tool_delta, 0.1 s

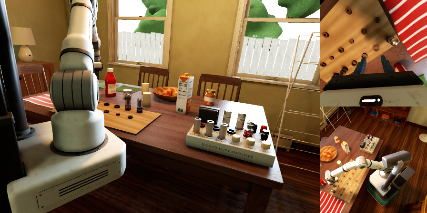R -379 252 1134, 0 100 0, -58 0 81, 45. Base. Camera 400, 2 32 95, 100 -6 0

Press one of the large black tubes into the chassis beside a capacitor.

R522548506500500499500 B500500500
